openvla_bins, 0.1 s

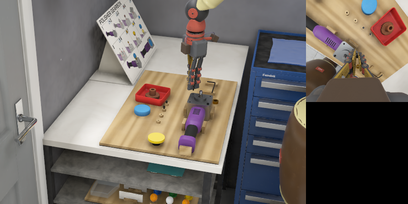R 143 -67 1860, -2 88 48, -47 -43 77, 7. Base. Camera 943, 2 -88 -48

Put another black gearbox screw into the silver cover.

128 131 130 128 128 128 0 128 128 128
